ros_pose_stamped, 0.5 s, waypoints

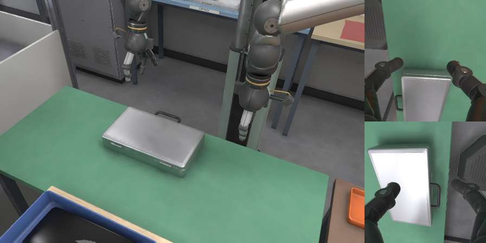R 408 -295 192, 21 0 -98, -98 -2 -21, 69, tips 0 -44 145, 23 103 129, 0 43 147, -23 103 129. L 497 124 204, 0 0 -100, 100 1 0, 59, tips 0 39 145, 23 -103 129, 0 -38 147, -23 -103 129. Base. Camera 1161 226 799, -68 -30 -67, -43 90 3
right_pose: {position: {x: 0.4085, y: -0.2951, z: 0.1922}, orientation: {x: -0.712, y: 0.694, z: -0.074, w: 0.075}}
right_gripper: {position: 0.0690}
right_thumb: {thumb_x: 0.0000, thumb_y: -0.0440, thumb_z: 0.1453}
right_index: {index_x: 0.0230, index_y: 0.1027, index_z: 0.1291}
right_middle: {middle_x: 0.0000, middle_y: 0.0427, middle_z: 0.1468}
right_ring: {ring_x: -0.0230, ring_y: 0.1026, ring_z: 0.1291}
left_pose: {position: {x: 0.4973, y: 0.1243, z: 0.2042}, orientation: {x: -0.705, y: -0.709, z: -0.001, w: 0.000}}
left_gripper: {position: 0.0591}
left_thumb: {thumb_x: 0.0000, thumb_y: 0.0392, thumb_z: 0.1451}
left_index: {index_x: 0.0230, index_y: -0.1028, index_z: 0.1290}
left_middle: {middle_x: 0.0000, middle_y: -0.0376, middle_z: 0.1468}
left_ring: {ring_x: -0.0230, ring_y: -0.1026, ring_z: 0.1292}
base: {forward: 0.0000, left: 0.0000, turn_left: 0.000}

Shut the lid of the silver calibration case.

finished: true
